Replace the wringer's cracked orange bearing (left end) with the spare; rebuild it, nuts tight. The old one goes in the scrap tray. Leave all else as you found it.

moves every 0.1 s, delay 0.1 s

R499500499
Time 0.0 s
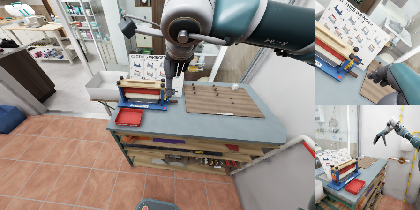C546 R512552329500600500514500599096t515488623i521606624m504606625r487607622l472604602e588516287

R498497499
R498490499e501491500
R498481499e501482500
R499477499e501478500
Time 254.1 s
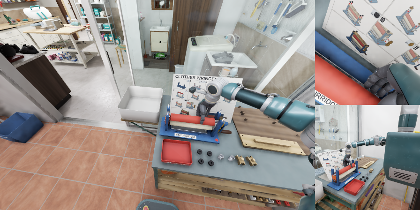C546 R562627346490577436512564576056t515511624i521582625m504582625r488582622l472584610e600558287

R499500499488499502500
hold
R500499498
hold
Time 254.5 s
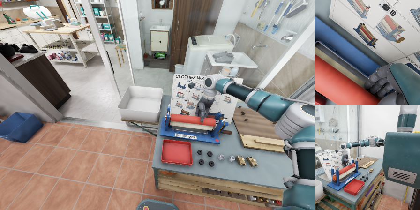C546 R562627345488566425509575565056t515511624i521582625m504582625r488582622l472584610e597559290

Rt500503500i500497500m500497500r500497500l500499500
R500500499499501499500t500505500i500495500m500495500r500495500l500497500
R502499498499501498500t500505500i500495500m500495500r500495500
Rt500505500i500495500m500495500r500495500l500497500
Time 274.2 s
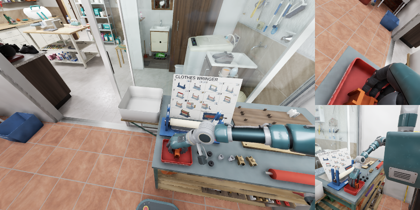C546 R527648308508600499402508517038t515521624i522574625m504573625r488570621l472574609e610558276

hold
R499498499
R499492499r500501500
R499484499500501500500
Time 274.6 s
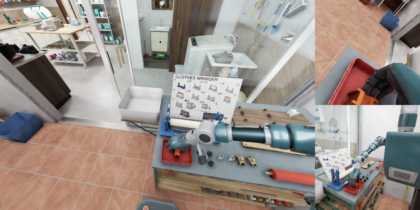C546 R527647308508600499402508517038t514520624i522574625m504573625r488573622l472576609e611557275

R500475499500506500500
R503467500500512500500
R512460504500520500500e515481474
R521456507500526501500e518482464
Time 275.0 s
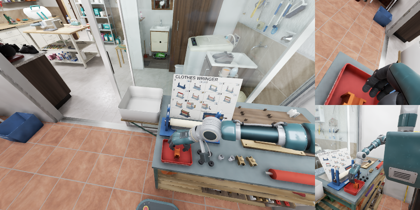C546 R530634309507600498406507533038t515520624i522574625m504573625r488574622l472576609e615551269

R527455508501529501500e518486458
R529455509501530501500e517489457
R529455509500530500500
R529456510500530500500
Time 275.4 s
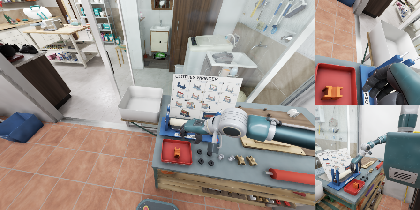C546 R541616313504600496428505569038t515520624i522574625m504573625r488574622l472576609e621546252

R531458511501530500500
R533459511501531500500
R536462511501531500500
R538465513501531500500
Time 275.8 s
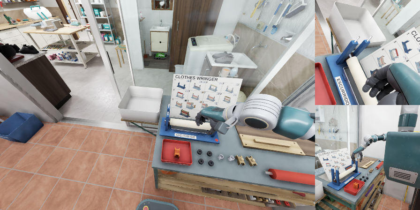C546 R555599318501600497465503593038t515520624i522574625m504573625r488574622l472576609e624545241

R542469514501531500500
R544472515501530500500
R545475515501530499500e500494493
R544476515501530499500
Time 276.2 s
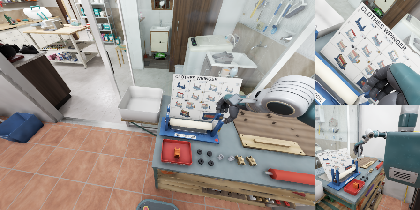C546 R574587324499600498508502600038t515520624i522574625m504573625r488574622l472576609e624544236

R539477514501527499500
R534481511501523499500
R525486508500517498500
R516491505500511498500
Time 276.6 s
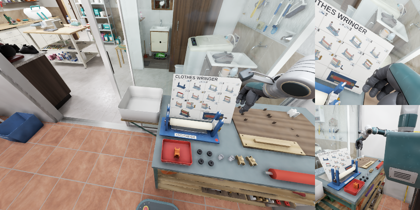C546 R588579329499600500540500591038t515520624i522574625m504573625r488574622l472576609e624541237

R506495502500506499500
hold
hold
hold
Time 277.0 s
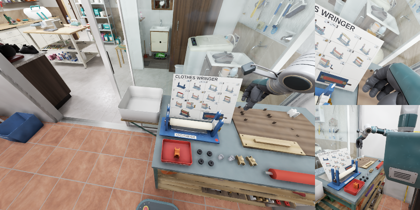C546 R590578329500600500545500589038t515520624i522574625m504573625r488574622l472576609e624541238

B500499501
B499496503
B497492507
R500499499 B495487510
B494482514
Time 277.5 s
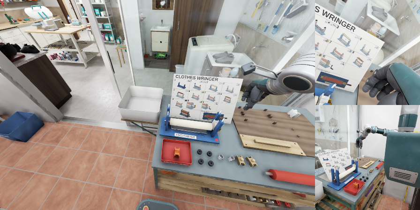C546 R591578329500600500545500589038t515520624i522574625m504573625r488574622l472576609e625541238

B493477517
B492473521
B491469524
B490465527
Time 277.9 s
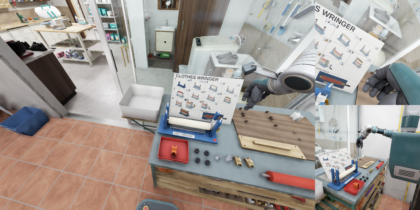C546 R591578329500600500545500589038t515520624i522574625m504573625r488574622l472576609e625541238

B489462529
B488459532
B487456534
B487453537
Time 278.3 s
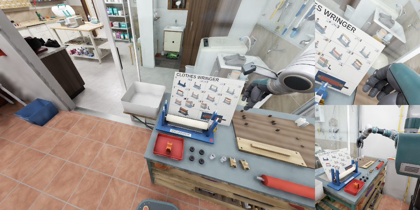C546 R591578329500600500545500589038t515520624i522574625m504573625r488574622l472576609e626541238

B486451538
B486449539
B485448540
B485447541
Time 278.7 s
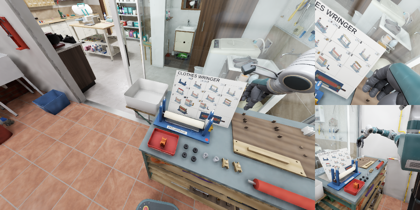C546 R591578330500600500545500589038t515520624i522574625m504573625r488574622l472576609e626541239

B485446542
B485446542
B485447542
B485447541
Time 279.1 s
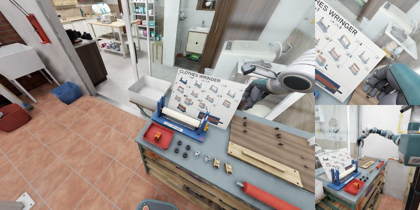C546 R590578330500600500545500589038t515520624i522574625m504573625r488574622l472576609e626541239

B485448540
B485450539
B486452538
B487454536
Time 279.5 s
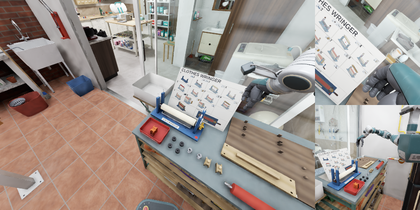C546 R590578330500600500545500589038t515520624i522574625m504573625r488574622l472576609e625541239

B488456534
B488459531
B489463529
B490467526
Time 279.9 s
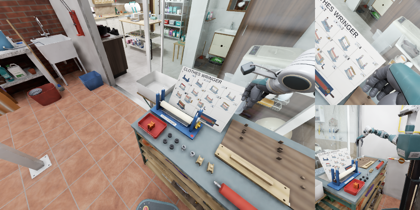C546 R590578330500600500545500589038t515520624i522574625m504573625r488574622l472576609e625541239

B491470523
B492474520
B493479517
B495483513
